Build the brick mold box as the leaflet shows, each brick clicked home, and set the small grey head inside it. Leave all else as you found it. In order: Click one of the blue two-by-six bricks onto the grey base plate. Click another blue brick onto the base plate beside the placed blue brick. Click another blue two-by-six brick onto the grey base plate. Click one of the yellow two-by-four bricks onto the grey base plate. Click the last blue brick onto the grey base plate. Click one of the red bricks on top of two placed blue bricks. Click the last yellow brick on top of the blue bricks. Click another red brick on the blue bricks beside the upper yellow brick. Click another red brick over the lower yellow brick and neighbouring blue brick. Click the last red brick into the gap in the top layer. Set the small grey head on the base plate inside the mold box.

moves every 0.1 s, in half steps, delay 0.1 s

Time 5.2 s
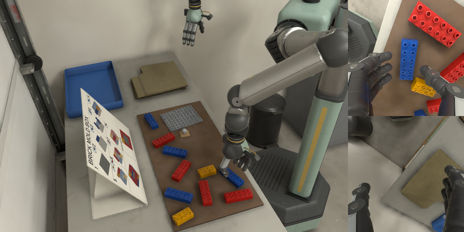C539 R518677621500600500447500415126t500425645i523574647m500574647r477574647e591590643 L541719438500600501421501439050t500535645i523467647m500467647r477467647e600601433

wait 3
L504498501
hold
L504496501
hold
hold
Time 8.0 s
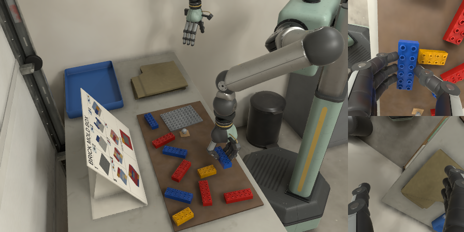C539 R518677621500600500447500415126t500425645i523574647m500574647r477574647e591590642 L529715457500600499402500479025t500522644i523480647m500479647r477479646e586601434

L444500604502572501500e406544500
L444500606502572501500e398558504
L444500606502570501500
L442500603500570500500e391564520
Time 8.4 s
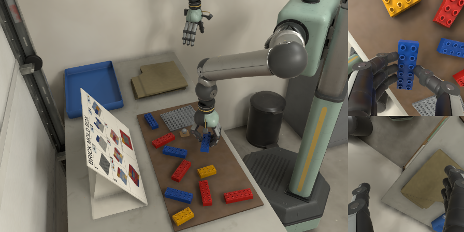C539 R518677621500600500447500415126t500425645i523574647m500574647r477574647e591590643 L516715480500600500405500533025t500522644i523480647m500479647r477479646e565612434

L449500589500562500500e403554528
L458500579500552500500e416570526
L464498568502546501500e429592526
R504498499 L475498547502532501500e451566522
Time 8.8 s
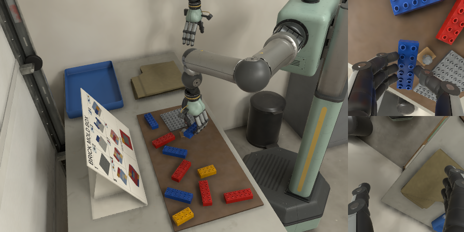C539 R518677621500600500447500415126t500425645i523574647m500574647r477574647e591590643 L506715497500600500427500568025t500522644i523480647m500479647r477479646e547627440

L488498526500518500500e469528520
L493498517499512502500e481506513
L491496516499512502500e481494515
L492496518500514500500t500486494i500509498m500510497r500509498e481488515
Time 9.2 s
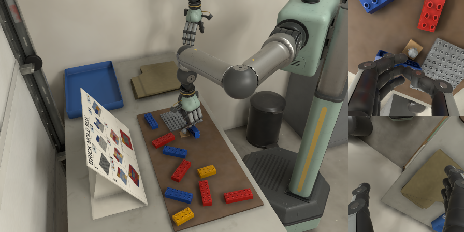C539 R518676621500600500447500415126t500425645i523574647m500574647r477574647e591590643 L503715503500600499437501577000t500499634i523497640m500489643r477497640e541629443

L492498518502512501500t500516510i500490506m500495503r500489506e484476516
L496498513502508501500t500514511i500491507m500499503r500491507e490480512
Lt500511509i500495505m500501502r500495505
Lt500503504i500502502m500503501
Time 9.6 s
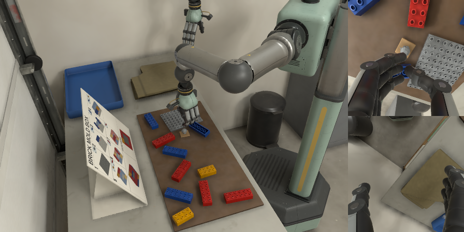C539 R518677621500600500447500415126t500425645i523574647m500574647r477574647e591590643 L502715505500600500441500581005t500510644i523490647m500487646r477490646e539626445

Lt500498501i500505500m500505500r500505500
Lt500496500i500504500m500505500r500505500
Lt500502503i500495503m500498502r500495503
Lt500522507i500465507m500478506r500473507
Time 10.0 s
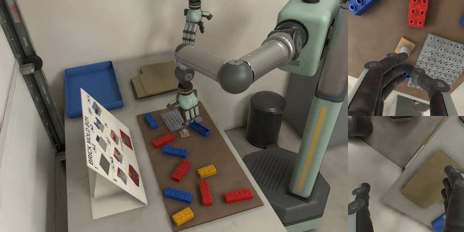C539 R518677621500600500447500415126t500425645i523574647m500574647r477574647e591590643 L502715505500600500441500581000t500509645i523494647m500491647r477493647e539627445

Lt500542507i500429498m500460505r500436501
Lt500559499i500416482m500446500r500421487
Li500441481m500453494r500431476
Lt500531493i500466481
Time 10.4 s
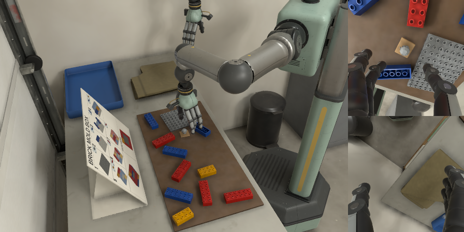C539 R518677621500600500447500415126t500425645i523574647m500574647r477574647e591590643 L502715505500600500441500581101t500558651i523412641m500440651r477416643e539627445

Lt500517494
Lt500509497r500493494
Lt500505498i500496496m500499500
L507498498503500497500t500499499m500504500
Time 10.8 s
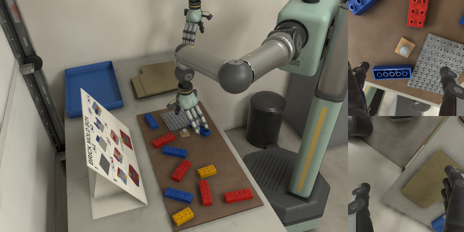C539 R518677621500600500447500415126t500425645i523574647m500574647r477574647e591590643 L502715505500600500441500581126t500574646i523400632m500426647r477398630e539627445

L511500497507498490500t500496499m500505500e507510492
L516502497511496485500e507520492
L520502496514494481500t500496499m500504499e513528485
L521504498517494480500t500497500m500504500e512518487
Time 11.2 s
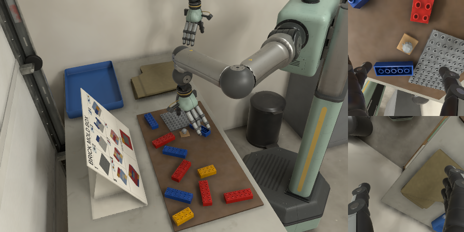C539 R518677621500600500447500415126t500425645i523574647m500574647r477574647e591590642 L505716505510599508439500579119t500569645i523401633m500432647r477398629e541632443

L523504499519494479500t500496500m500504500e510484495
L531506495524494472500t500494502i500497497m500510502r500501501e509454499
L533508494529492467500t500501500i500496496m500501500r500499500e508456500
L533508494529490467500t500501500m500501500e503478503
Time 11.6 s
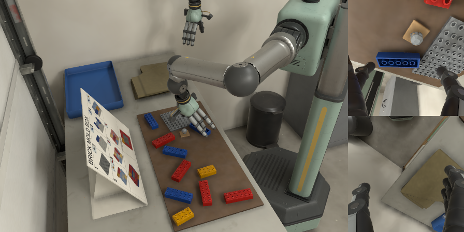C539 R518677621500600500447500415126t500425645i523574647m500574647r477574647e591590643 L510718504530592526435500576108t500565646i523402633m500440648r477398629e544625442

L529506494526490470500t500501499i500498498m500496499
L522506496520494477500t500499499
L515504498513496485500
Li500498498
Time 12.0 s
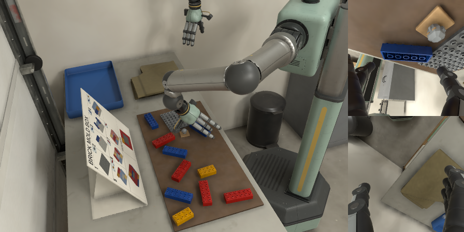C539 R518677621500600500447500415126t500425645i523574647m500574647r477574647e591590643 L515719504543580541431500572112t500565645i523403634m500436647r477399630e544626442

hold
Li500497497
Li500496496
Li500495496
hold
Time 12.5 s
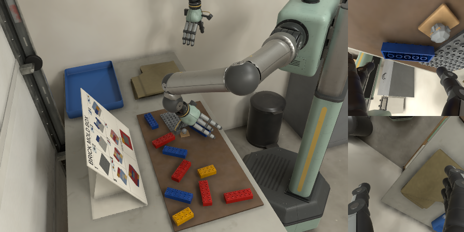C539 R518677621500600500447500415126t500425645i523574647m500574647r477574647e591590643 L515719504543580541431500572112t500565645i523405636m500436647r477399630e544626442

L506498500
L508498500i500496496
Li500496496
L504498499
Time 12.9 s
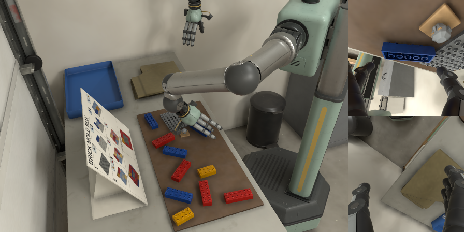C539 R518677621500600500447500415126t500425645i523574647m500574647r477574647e591590643 L515719504543580541431500572112t500565645i523401633m500436647r477399630e544626442

Li500497498
hold
L504506501i500496496
L504516501502500501500i500498498
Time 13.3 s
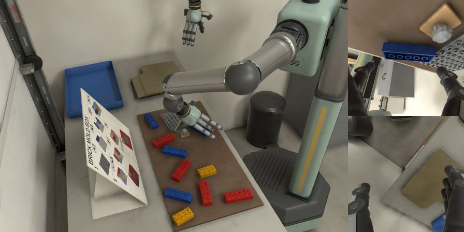C539 R518677621500600500447500415126t500425645i523574647m500574647r477574647e591590643 L515720504543580541431500572112t500565645i523399631m500436647r477399630e544626442

L504522501
L504524501
L504518501
L507510498
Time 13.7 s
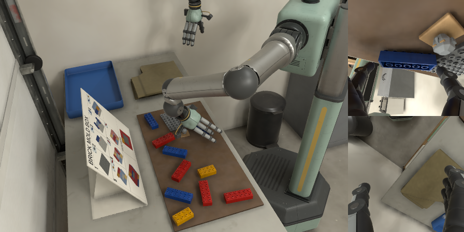C539 R518677621500600500447500415126t500425645i523574647m500574647r477574647e591590643 L515725504544580542431500572112t500565645i523398629m500436647r477399630e543631442

L510504495
L511500491
L513500492
L514500490
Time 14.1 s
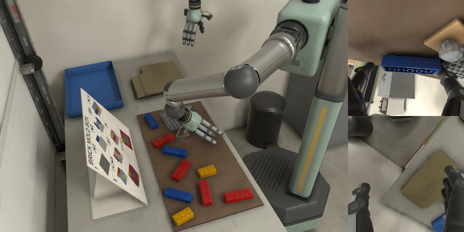C539 R518677621500600500447500415126t500425645i523574647m500574647r477574647e591590643 L517726502543580542431500572112t500565645i523398629m500436647r477399630e543628442

L514504490
L511506493
L508504496
hold
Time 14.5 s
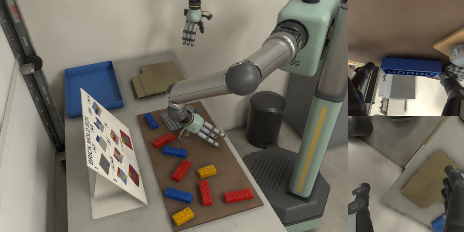C539 R518677621500600500447500415126t500425645i523574647m500574647r477574647e591590643 L518728501543580542431500572112t500565645i523398629m500436647r477399630e544626442

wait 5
L502498501
hold
hold
L504498501t500499500m500501500
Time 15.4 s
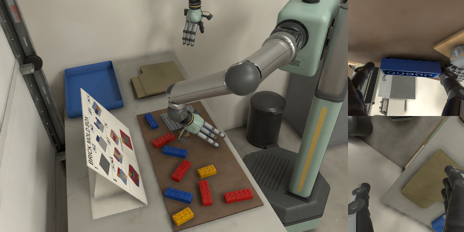C539 R518677621500600500447500415126t500425645i523574647m500574647r477574647e591590643 L518728501543580542431500572111t500565645i523398629m500436647r477399630e544626442

Lt500495500m500504500
Lt500492500m500508500
Lt500490500m500510500
Lt500491500m500511500
Lt500493500m500505500
Lt500501501m500501500
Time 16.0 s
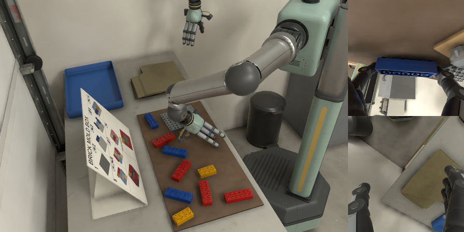C539 R518677621500600500447500415126t500425645i523574647m500574647r477574647e591590643 L518728501543580542431500572093t500556645i523398629m500446647r477399630e544626442

L504496499t500492502i500503502m500522500r500501500
L505486497497500501500t500476501i500506505m500544494r500503503
L508476496492498504500t500463497i500506505m500556486r500506505
L511474493481490513500i500506505m500553486r500506505
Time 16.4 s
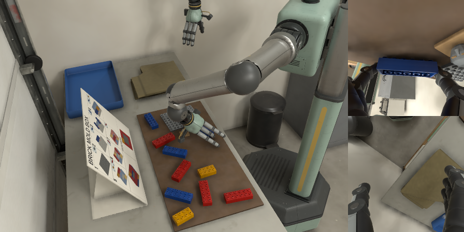C539 R518677621500600500447500415126t500425645i523574647m500574647r477574647e591590643 L518726500543581541431500572089t500557646i523401632m500450647r477402633e545623442

L514480488472484523500t500458494i500506505m500556483r500506505
L516482482466482527500i500507505r500506504
L516486482464480527500t500460495i500507504
L514488481464480527500t500462495i500507504m500555484r500503502
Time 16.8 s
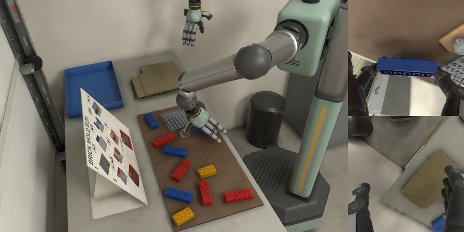C539 R518677621500600500447500415126t500425645i523574647m500574647r477574647e591590643 L521722497522595524421503561088t500556645i523410639m500450647r477410639e553608442

L514490481464480527500t500464496i500507504m500553486r500505503
L514492481465480525500t500466496i500507504m500550487
L514494481463482524500t500468497i500507504m500548488
L512498483462480522500t500469498m500546490r500503501
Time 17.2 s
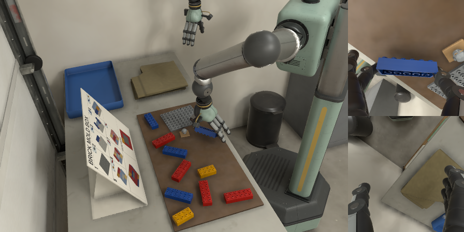C539 R518677621500600500447500415126t500425645i523574647m500574647r477574647e591590642 L523721492504600503413502549089t500556645i523417643m500450647r477414642e554604443

L509500484462480515500t500470498i500504501m500545490r500503501
L506500487470482509500t500471498m500544491r500503501
L505502491477486507500i500502500r500504502
L505500491479488506500t500464496m500553486r500505502e452554519
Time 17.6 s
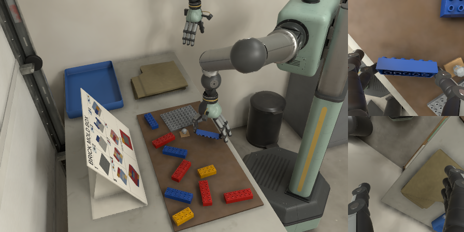C539 R518677621500600500447500415126t500425645i523574647m500574647r477574647e591590642 L524722489494597477407503535089t500556645i523423645m500449647r477418643e543614446

L506500489480488504500t500461495m500556483e453526529
L506500489480488504500t500460495m500557483e447486555
L503502490477488505500e436456585
L502504492475486507500e429448606
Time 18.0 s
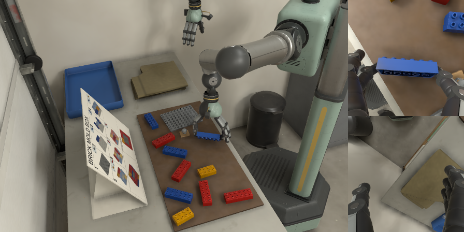C539 R518677621500600500447500415126t500425645i523574647m500574647r477574647e591590643 L524722486493593464404504527088t500556645i523423645m500450647r477423645e532613457

L506508489473484506500e429456625
L505508485466480508500e427468651
L503508484463478509500e435498654
L504510487463478509500
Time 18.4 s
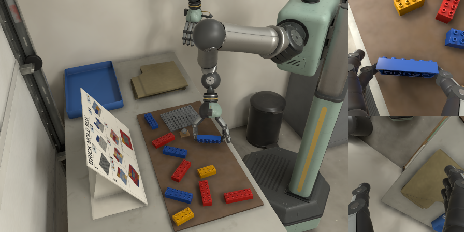C539 R518677621500600500447500415126t500425645i523574647m500574647r477574647e591590642 L524724483495582443401503513088t500556645i523423645m500450647r477423645e517607488

L504512489470482507500
L503512490
L504510495
hold
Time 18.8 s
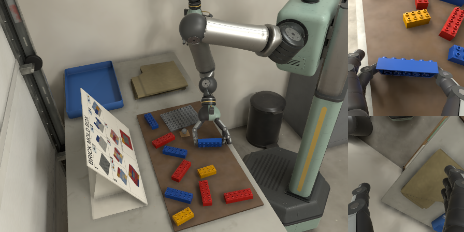C539 R518677621500600500447500415126t500425645i523574647m500574647r477574647e591590642 L524726481498571429400500503088t500556645i523423645m500450647r477423645e512613500

L504500501500500500500
hold
hold
hold
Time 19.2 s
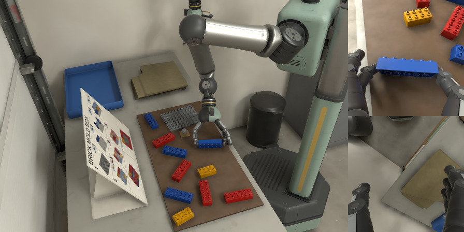C539 R518677621500600500447500415126t500425645i523574647m500574647r477574647e591590642 L524727481498571429400500503088t500556645i523423645m500450647r477422645e512613500

Lt500466497m500550488
Lt500485501m500522499
Lt500501500m500500501
Lm500499500
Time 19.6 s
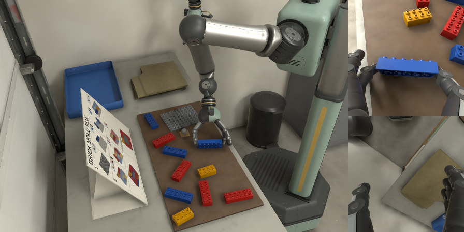C539 R518677621500600500447500415126t500425645i523574647m500574647r477574647e591590642 L525727481498571430400500503090t500557645i523423645m500449647r477422645e512613500

hold
Lt500501500m500501500
Lt500502500i500497499m500498500r500497499
Lt500507501i500492496m500493500r500492496
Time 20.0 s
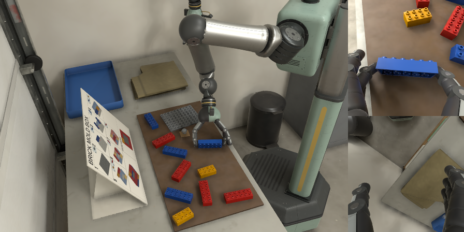C539 R518677621500600500447500415126t500425645i523574647m500574647r477574647e591590642 L524727481498571430400500503094t500559645i523423645m500447647r477422645e512613500

Lt500511500i500487493m500487499r500486492
Lt500509500i500486492m500490500r500486492
Lt500504500i500484490r500487492
Lt500499500i500488492m500499500r500490493
